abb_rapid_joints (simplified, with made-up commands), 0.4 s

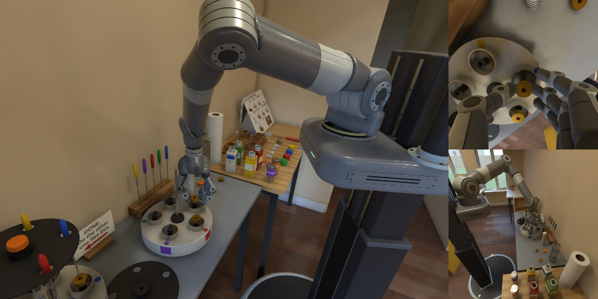R joints -31 69 -49 117 72 52 71, 498 -93 120, 0 1 -100, -95 -32 0, 25, tips 0 -24 175, 30 31 178, 0 24 178, -30 32 178. Torso joints 933. Base. Camera 369 643 677, 3 -90 -44, -100 -6 5
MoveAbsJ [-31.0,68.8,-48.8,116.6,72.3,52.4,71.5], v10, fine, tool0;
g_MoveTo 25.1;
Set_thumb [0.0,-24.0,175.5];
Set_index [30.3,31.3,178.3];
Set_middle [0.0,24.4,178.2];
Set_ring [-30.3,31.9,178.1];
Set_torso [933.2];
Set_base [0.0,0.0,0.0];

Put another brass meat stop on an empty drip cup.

MoveAbsJ [-30.3,69.5,-48.1,116.1,73.2,52.1,70.8], v20, fine, tool0;
g_MoveTo 10.2;
Set_thumb [0.0,-17.8,173.3];
Set_index [30.3,31.2,178.4];
Set_middle [0.0,13.3,175.1];
Set_ring [-30.3,31.2,178.2];
